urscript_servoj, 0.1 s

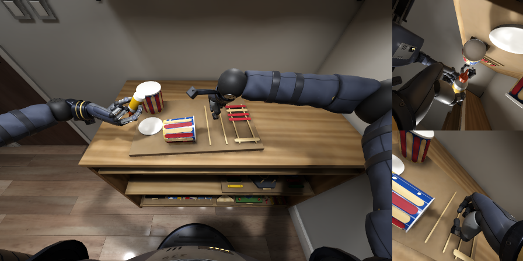R joints 95 31 -95 108 59 -76 73, 551 -58 124, -2 -4 -100, 99 15 -3, 7, tips 17 31 106, 18 62 108, 7 43 74, -10 40 66, -21 39 59. L joints 83 74 -99 96 -2 60 -38, 522 226 193, 64 -75 15, 67 64 38, 29, tips 15 -23 125, 24 -67 125, 6 -69 126, -10 -43 55, -22 -42 50. Torso joints 638. Base. Head 1 50. Camera 127 2 525, 64 1 -77, 2 -100 0
servoj([1.6511, 0.5431, -1.6561, 1.8830, 1.0214, -1.3213, 1.2691]) # right
rq_move(237) # right
set_thumb([0.017, 0.031, 0.106]) # right
set_index([0.018, 0.062, 0.108]) # right
set_middle([0.007, 0.043, 0.074]) # right
set_ring([-0.010, 0.040, 0.066]) # right
set_little([-0.021, 0.039, 0.059]) # right
servoj([1.4524, 1.2897, -1.7356, 1.6823, -0.0339, 1.0474, -0.6549]) # left
rq_move(177) # left
set_thumb([0.015, -0.023, 0.125]) # left
set_index([0.024, -0.067, 0.125]) # left
set_middle([0.006, -0.069, 0.126]) # left
set_ring([-0.010, -0.043, 0.055]) # left
set_little([-0.022, -0.042, 0.050]) # left
set_torso([0.638])
set_base([0.000, 0.000, 0.0000])
set_head([0.0218, 0.8725])

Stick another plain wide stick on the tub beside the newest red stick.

servoj([1.6348, 0.6535, -1.6915, 1.8664, 0.9962, -1.2090, 1.1808]) # right
rq_move(236) # right
set_index([0.018, 0.063, 0.108]) # right
set_little([-0.021, 0.039, 0.060]) # right
servoj([1.4542, 1.2912, -1.7351, 1.6839, -0.0344, 1.0471, -0.6528]) # left
rq_move(216) # left
set_thumb([0.016, -0.033, 0.123]) # left
set_index([0.023, -0.062, 0.124]) # left
set_middle([0.006, -0.064, 0.125]) # left
set_head([0.0197, 0.8723])
